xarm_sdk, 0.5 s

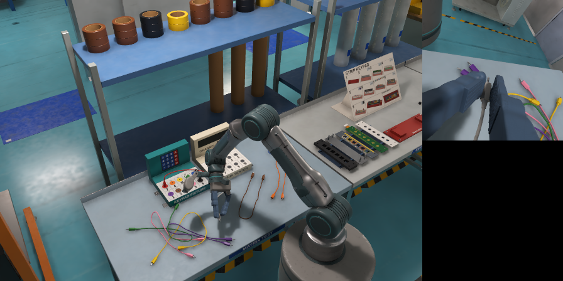R 392 233 99, -70 45 -56, 39 89 22, 11. Base. Camera -483 817 1347, 65 -42 -63, -57 -82 -3
arm.set_servo_cartesian([391.7, 233.3, 99.4, 158.3, -52.7, 173.9])
arm.set_gripper_position(107)
base.move(0.0, 0.0, 0.0)

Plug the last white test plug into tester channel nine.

arm.set_servo_cartesian([470.8, 140.5, 157.1, 165.0, -26.0, 168.2])
arm.set_gripper_position(0)
base.move(0.0, 0.1, 0.0)
